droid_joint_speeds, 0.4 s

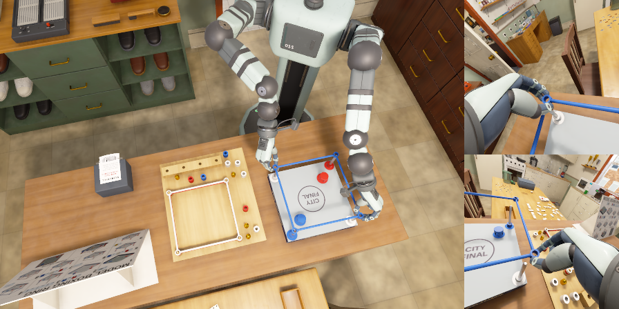R joints 114 8 70 86 50 14 9, 591 72 169, 9 46 -88, 98 -18 0, 5, tips 12 28 104, 13 52 105, 5 38 53, -8 37 47. L joints 129 -4 -17 78 17 -24 72, 644 384 167, 34 -6 -94, -18 -98 0, 12, tips 12 -27 104, 20 -53 105, 5 -52 105, -9 -36 47. Torso joints 756. Base. Camera 994 95 1137, -37 -16 -92, -38 93 -1

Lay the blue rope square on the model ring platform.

[0.00, -0.01, 0.00, 0.00, 0.01, 0.00, 0.01, 1.00, 0.000, 0.000, 0.000, 0.000, 0.000, 0.000, 0.000, 0.000, 0.000, 0.000, 0.000, 0.000, 0.01, 0.00, 0.00, 0.01, 0.00, 0.01, 0.00, 1.00, 0.000, 0.000, 0.000, 0.000, 0.000, 0.000, 0.000, 0.000, 0.000, 0.000, 0.000, 0.000, 0.000, -0.023, 0.033, 0.001]
